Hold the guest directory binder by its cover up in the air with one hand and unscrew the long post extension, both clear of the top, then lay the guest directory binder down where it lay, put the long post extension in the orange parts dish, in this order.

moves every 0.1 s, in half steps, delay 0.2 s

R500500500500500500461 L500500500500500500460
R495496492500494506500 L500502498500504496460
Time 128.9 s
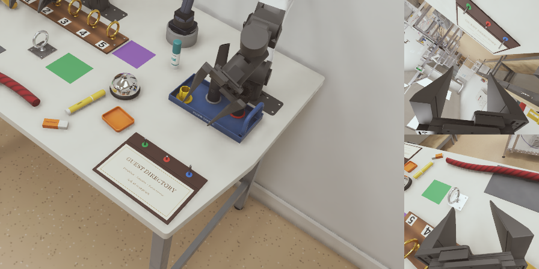C550 R396700523492559420401490503075 L517691417442555440581539457075

R488492479503486514500 L500504496497508488466
R479482455504472528500 L500504496495516480500
R473470430503458540500 L500500494490524473500
R473464408502446552500 L499498492485534463500
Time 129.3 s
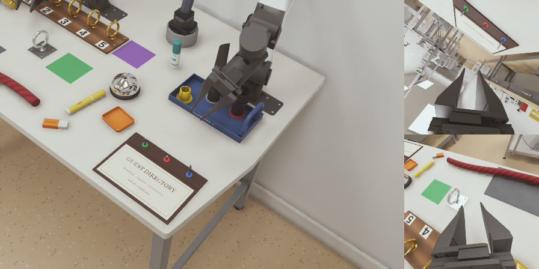C550 R395699519494559420401484496036 L518692417443558442582534454028

R480466389500438558500 L501500490481542453500
R493470376498436560500 L503502488480550447500
R507476369494436559500 L505504486480554445500
R525480370492440555500 L503504482482558445500
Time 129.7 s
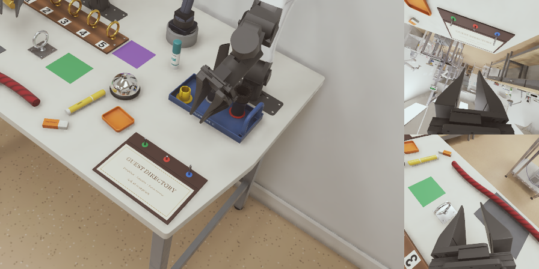C550 R391693500504559419420453463036 L518693415446567450573507431028

R541482373490442551500 L503504480484558445500
R557486376487444547500 L502504478486560447500
R568492377485446543500 L504506476488562449500
R574500383485450539500 L504508476491562451500
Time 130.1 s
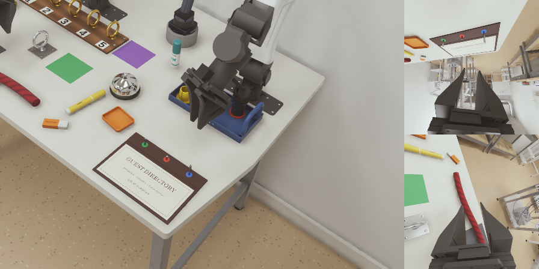C550 R397689480514556419452432445036 L519694413453579459545481413028

R578506388484452535500 L502510474495564452500
R585510396482454533500 L500514474497566454500
R596512407482456531500 L498518472501566456500
R605514418482458529500 L498522472503566458500
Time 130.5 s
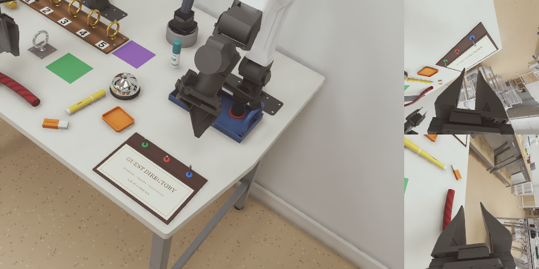C550 R410688458527553419487419443036 L520696409466590472499470405028

R611518424482458527500 L498524472507566459500
R613518430482460525500 L498528474509566463500
R616520434482462523500 L496532476512564465500
R622520439481464519500 L495530480514560469500
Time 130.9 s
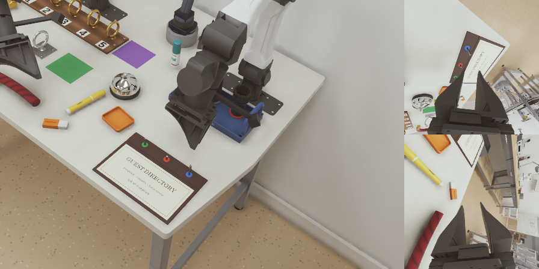C550 R432691442540548422518413455036 L520701403483598487448480417028

R627524447483468517500 L495526484512550475500
R619524456487476513500 L495520486511538481500
R602518463491484509500 L495514490507528487500
R568512471492490507500 L495510492505518492500
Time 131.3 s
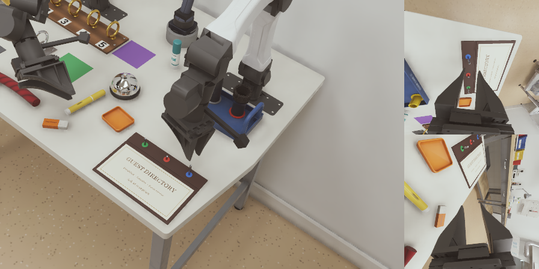C550 R452694433550546426534412468036 L520706401496600498424496435028

R537506481
R515504489
R505504492
hold
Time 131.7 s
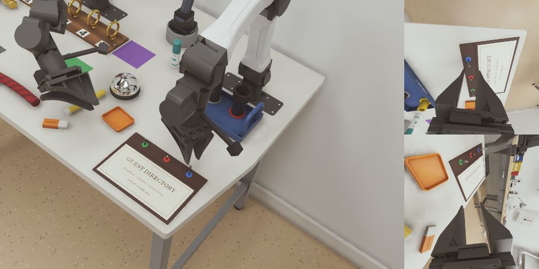C550 R463695430553545428538412473036 L519707400500600501418501443028

hold
L498510498502504494500
L498524502505506490500
L501544508507506485500
L505558510509506485492
L507566510
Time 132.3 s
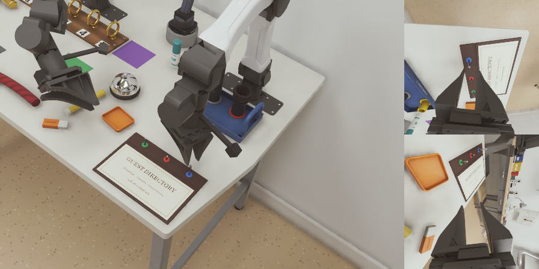C550 R463695430553545428538412473036 L519710400504600503417505444028

L506566506
L504554504
L500540502
L500526502
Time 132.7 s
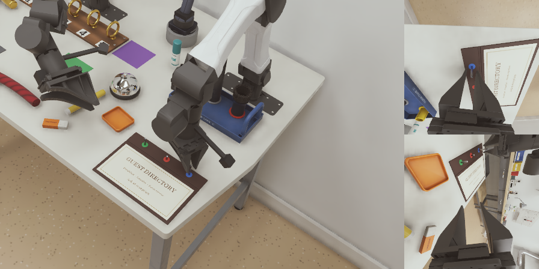C550 R463695430553545428538412473036 L520719401508600505417510445020

hold
hold
hold
L502510504502502496500
